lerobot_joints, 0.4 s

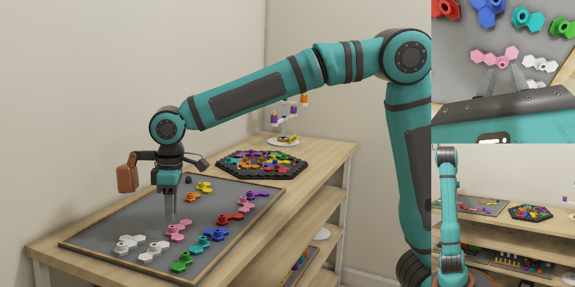R joints -11 10 102 0 68 3, 724 131 70, 0 0 -100, -15 99 0, 36. Camera 433 1058 511, 18 -95 -26, -98 -19 0
{"j1.pos": -11.1, "j2.pos": 10.0, "j3.pos": 101.8, "j4.pos": 0.2, "j5.pos": 68.1, "j6.pos": 2.6, "grip.pos": 32}

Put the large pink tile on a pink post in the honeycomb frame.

{"j1.pos": -11.1, "j2.pos": 10.1, "j3.pos": 102.5, "j4.pos": 0.2, "j5.pos": 67.3, "j6.pos": 2.5, "grip.pos": 32}
